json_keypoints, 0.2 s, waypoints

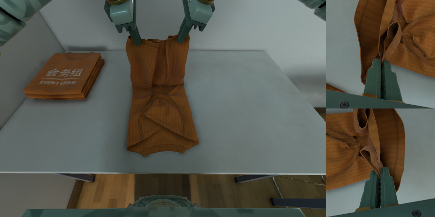R 617 -59 276, 24 30 -92, 96 6 27, 3. L 605 83 275, 27 -15 -95, -96 -6 -26, 3. Base. Head 0 54. Camera 184 0 480, 58 0 -81, 0 -100 0
{"right": {"points": [588.1, -94.9, 386.8, 605.7, -59.3, 273.0, 628.2, -57.8, 279.3]}, "left": {"points": [572.8, 101.2, 389.1, 593.8, 82.4, 271.9, 616.3, 83.8, 278.0]}, "base": [0.0, 0.0, 0.000], "head": [-0.002, 0.951]}

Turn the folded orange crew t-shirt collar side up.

{"right": {"points": [558.2, -97.3, 359.5, 579.8, -61.1, 246.7, 598.9, -59.9, 252.5]}, "left": {"points": [541.2, 100.0, 362.8, 566.8, 81.6, 246.6, 586.0, 82.8, 252.3]}, "base": [-0.1, 0.0, 0.000], "head": [0.010, 0.939]}
